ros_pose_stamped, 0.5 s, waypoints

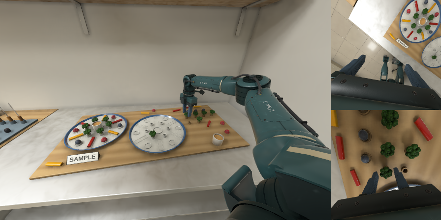R 540 -484 53, -1 -1 -100, -100 10 1, 43. L 507 223 369, 0 0 -100, 0 -100 0, 110. Base. Head -32 31. Camera 106 -48 428, 73 -46 -51, -53 -85 0
right_pose: {position: {x: 0.5405, y: -0.4838, z: 0.0535}, orientation: {x: 0.672, y: -0.740, z: -0.002, w: 0.007}}
right_gripper: {position: 0.0432}
left_pose: {position: {x: 0.5065, y: 0.2230, z: 0.3685}, orientation: {x: 1.000, y: 0.000, z: 0.000, w: 0.000}}
left_gripper: {position: 0.1100}
base: {forward: 0.0000, left: 0.0000, turn_left: 0.000}
head: {pan: -0.561, tilt: 0.533}

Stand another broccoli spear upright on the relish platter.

right_pose: {position: {x: 0.5406, y: -0.4839, z: 0.0441}, orientation: {x: 0.672, y: -0.740, z: -0.002, w: 0.002}}
right_gripper: {position: 0.0402}
left_pose: {position: {x: 0.5065, y: 0.2231, z: 0.3686}, orientation: {x: 1.000, y: 0.000, z: 0.000, w: 0.000}}
